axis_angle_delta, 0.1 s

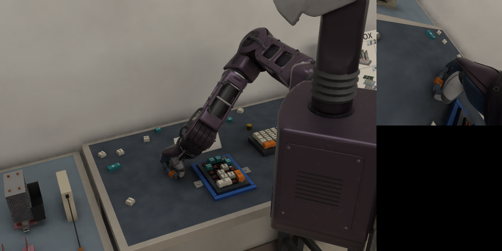R 454 -239 0, 4 -2 -100, 90 -43 4, 6, tips 14 26 91, 15 52 92, 5 36 62, -8 33 55, -18 33 50. Base. Camera 0 634 758, 36 -78 -52, -92 -39 -4

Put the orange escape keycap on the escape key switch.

position: 0.0 0.0 0.1; gripper: 0.5; thumb: 0.0 0.0 -0.2; index: 0.0 -0.3 -0.2; middle: 0.0 0.0 -0.2; ring: 0.0 0.0 -0.1; little: 0.0 0.0 -0.1
base: 0.0 0.0 0.0
